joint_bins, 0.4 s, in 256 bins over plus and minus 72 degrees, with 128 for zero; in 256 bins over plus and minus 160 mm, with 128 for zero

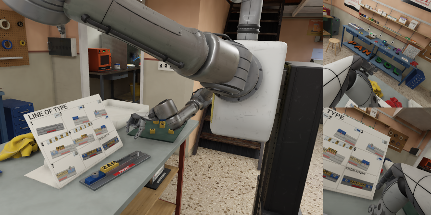R joints 27 50 -71 130 -17 -87 108, 530 -179 99, 37 12 -92, 88 -35 31, 25, tips 14 22 134, 16 79 135, 7 47 80, -11 44 71. L joints 97 72 -51 117 -107 78 -49, 582 101 588, 43 -70 -57, -80 -59 11, 104, tips 9 10 133, 25 -112 135, 6 -113 135, -11 -113 131. Torso joints 837. Base. Camera 59 791 542, 30 -91 -27, -94 -33 4

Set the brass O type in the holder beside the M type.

124 151 132 126 132 139 127 62 128 128 128 128 128 128 128 128 128 128 128 128 128 128 128 128 128 128 128 255 128 128 128 128 128 128 128 128 128 128 128 128 128 128 128 128
